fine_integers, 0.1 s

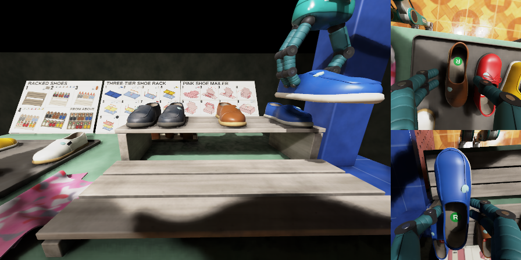R 474 -218 228, -1 1 -100, -1 100 1, 48, tips 0 -33 146, 12 32 146, -12 31 146. L 406 517 97, -21 -2 -98, -8 100 0, 64, tips 0 41 145, 12 -40 146, -12 -40 146. Base. Head 0 15. Camera 190 0 202, 97 0 -26, 0 -100 0
47397,-21761,22773,144,-31360,-167,4780,0,-3349,14570,1152,3205,14648,-1151,3076,14639,40572,51688,9688,1245,-29305,93,6409,0,4125,14538,1151,-3992,14646,-1152,-3995,14647,0,0,0,-5,2626

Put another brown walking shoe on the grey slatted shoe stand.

47389,-21755,22820,162,-31358,-132,3312,0,-724,13787,1152,1136,14119,-1152,952,13982,39897,51976,7345,1126,-29358,91,6459,0,4150,14539,1151,-4028,14649,-1151,-4031,14650,-8,1,-1,-2,2627
